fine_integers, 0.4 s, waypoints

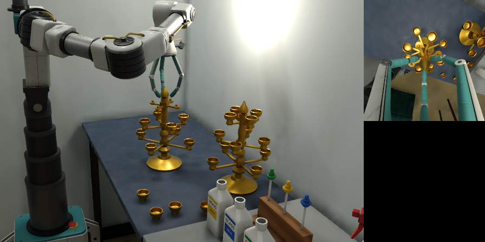R 447 -251 290, 0 0 -100, -13 -99 0, 39, tips 0 -26 199, 23 13 199, -22 13 199. Base. Camera -6 -1597 719, 34 87 -35, 93 -35 2
44656,-25083,28999,-31339,1999,0,3914,0,-2597,19941,2283,1303,19908,-2234,1261,19915,0,0,0

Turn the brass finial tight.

44588,-25063,28953,-27801,-14588,-15,3906,0,-2602,19938,2288,1316,19902,-2247,1258,19909,6,-10,1
